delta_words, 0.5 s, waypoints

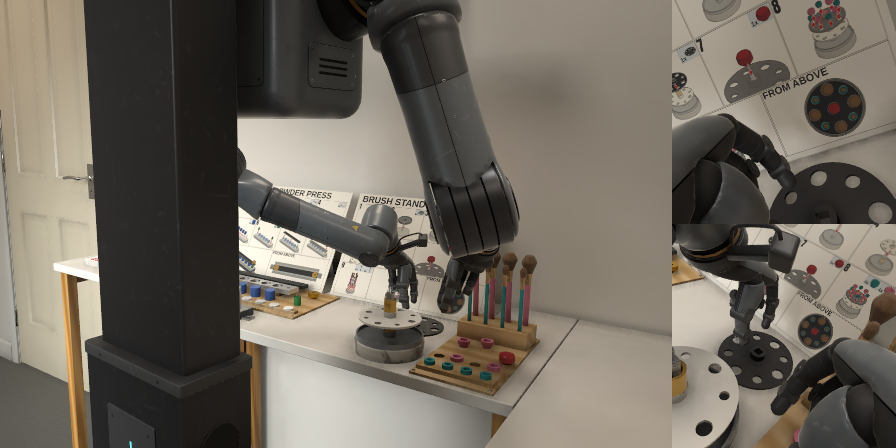R 220 333 1064, -31 95 2, 23 5 97, 20, tips 17 21 123, 26 71 125, 6 43 74, -13 40 66. L 170 389 1247, 16 99 -6, -30 -1 -95, 23, tips 17 -19 123, 26 -73 125, 6 -44 74, -13 -41 67. Base. Camera 1250, 0 17 99, 100 -1 0

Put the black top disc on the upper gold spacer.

R right 38 down 8 near 22 ccw 1 tipright 2 close 1t499500500i500499500m500500500r500500500 L right 10 down 9 near 8 tipaway 0 open 1t500500500i500500500m500500499r500500500
